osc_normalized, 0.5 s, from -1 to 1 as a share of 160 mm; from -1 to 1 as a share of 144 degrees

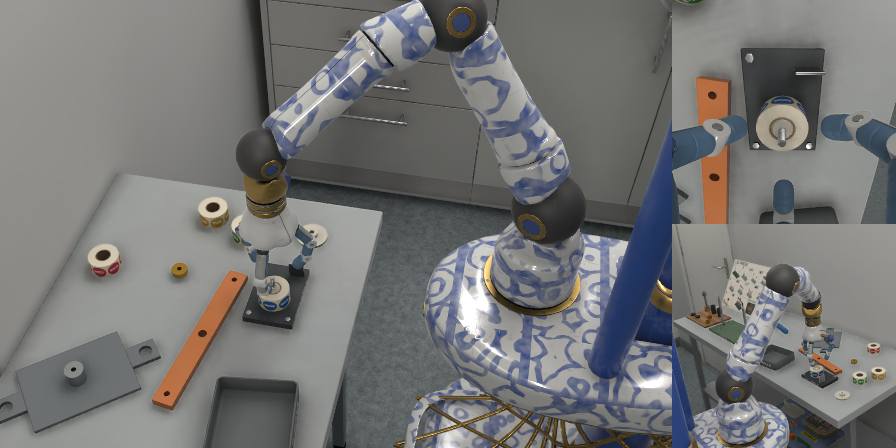R 476 107 85, 0 -1 -100, -87 50 0, 64, tips 0 -40 142, 35 20 142, -35 20 142. Base. Camera 171 975 1152, 15 -67 -73, -98 -21 -1

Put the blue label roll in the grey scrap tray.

[0.005, 0.018, -0.017, 0.001, 0.001, -0.002, 0.10, 0.000, 0.000, 0.000, 0.000, 0.000, 0.000, 0.000, 0.000, 0.000, 0.000, 0.000, 0.000]
